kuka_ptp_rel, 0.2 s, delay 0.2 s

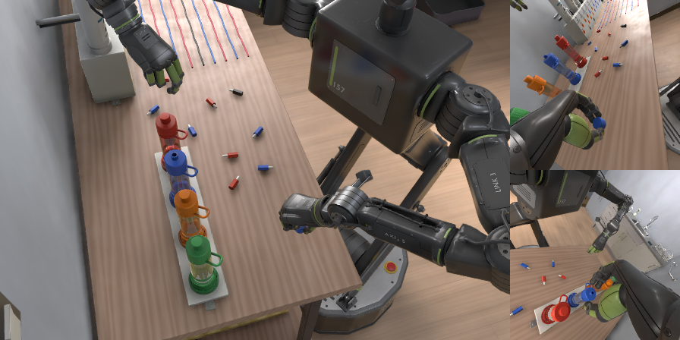R joints 99 64 -72 91 130 -100 -60, 401 -288 330, 0 0 -100, -17 99 0, 33, tips 15 23 124, 23 71 125, 7 71 125, -10 40 66, -21 39 60. L joints 97 49 -115 129 79 -35 2, 330 73 89, 0 1 -100, -18 98 1, 16, tips 15 -31 124, 24 -63 125, 5 -61 125, -10 -42 56, -22 -42 51. Torso joints 406. Base. Camera 810 429 1120, -40 -42 -81, -73 68 0

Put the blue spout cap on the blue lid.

R: PTP_REL {A1 0.69, A2 -0.58, A3 0.20, A4 -0.82, A5 0.18, A6 -0.72, A7 0.42}
R: GRIP(32.4)
L: PTP_REL {A1 1.88, A2 -7.27, A3 2.52, A4 -5.36, A5 4.14, A6 -1.07, A7 1.41}
L: GRIP(1.2)
